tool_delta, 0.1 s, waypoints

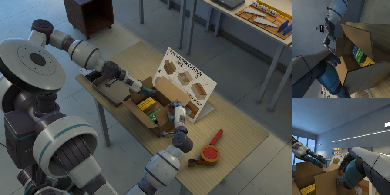R 118 1302 1036, -34 58 75, 40 -63 67, 24, tips 21 35 153, 30 79 155, 6 80 154. L -20 1293 1205, 61 64 47, -64 4 77, 117, tips 21 11 153, 30 -126 154, 5 -126 154. Base. Camera 1483, -1 75 66, 100 1 0

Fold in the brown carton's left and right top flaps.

R493518549501501499501t500500500i501501501m500500500 L501459496499500499499t500498500m500500500 B500500500
